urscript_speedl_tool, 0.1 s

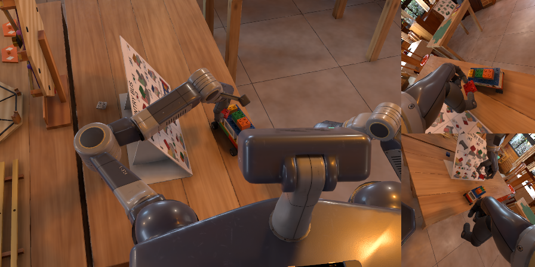R 312 927 688, 0 100 0, -81 0 59, 7, tips 18 31 107, 18 63 107, 7 43 74, -10 40 66, -21 39 60. L 65 950 874, -1 100 0, -41 0 -91, 16, tips 18 -24 108, 17 -66 109, 7 -45 63, -10 -42 56, -22 -41 51. Base. Camera 1129, 0 77 64, 100 0 0

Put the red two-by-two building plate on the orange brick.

speedl(in_tool([0.000, 0.000, 0.000, 0.00, 0.00, 0.00]), a=5) # right
rq_move(237) # right
set_thumb([0.000, 0.000, 0.000]) # right
set_index([0.000, 0.000, 0.000]) # right
set_middle([0.000, 0.000, 0.000]) # right
set_ring([0.000, 0.000, 0.000]) # right
set_little([0.000, 0.000, 0.000]) # right
speedl(in_tool([0.086, -0.064, 0.016, 0.01, 0.03, 0.72]), a=5) # left
rq_move(253) # left
set_thumb([0.000, 0.000, 0.000]) # left
set_index([0.000, 0.000, 0.000]) # left
set_middle([0.000, 0.000, 0.000]) # left
set_ring([0.000, 0.000, 0.000]) # left
set_little([0.000, 0.000, 0.000]) # left
set_base([0.000, 0.000, 0.00])
